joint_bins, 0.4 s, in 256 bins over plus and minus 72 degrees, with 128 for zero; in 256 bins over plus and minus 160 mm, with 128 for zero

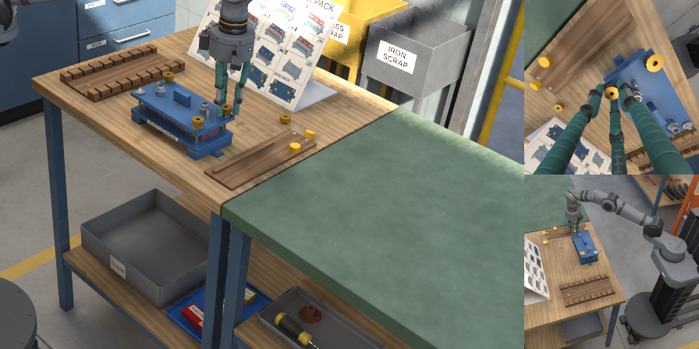R joints 58 -19 65 41 -26 89 -159, 540 -449 960, -1 0 -100, -100 -9 1, 31. Torso joints 818. Base. Camera -559 -1476 1812, 64 52 -57, 68 -73 10

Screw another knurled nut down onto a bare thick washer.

125 131 127 131 129 126 197 40 128 128 128 128
